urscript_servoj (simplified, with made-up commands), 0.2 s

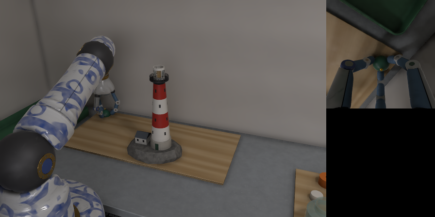R joints -3 68 45 51 -43 73 38, 650 220 22, 1 1 -100, 100 0 1, 35, tips 0 -24 146, 22 13 146, -23 14 146. Torso joints 477. Base. Camera -274 -427 571, 83 35 -44, 38 -92 -2
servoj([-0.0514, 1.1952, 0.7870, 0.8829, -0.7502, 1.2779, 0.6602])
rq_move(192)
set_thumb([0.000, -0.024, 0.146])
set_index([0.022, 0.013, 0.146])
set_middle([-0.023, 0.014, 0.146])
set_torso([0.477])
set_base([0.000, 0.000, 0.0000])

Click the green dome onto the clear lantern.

servoj([-0.0371, 1.1690, 0.7900, 0.9090, -0.7427, 1.2804, 0.6619])
rq_move(218)
set_thumb([0.000, -0.011, 0.141])
set_index([0.005, 0.003, 0.138])
set_middle([-0.007, 0.004, 0.138])
set_base([0.000, 0.000, 0.0002])
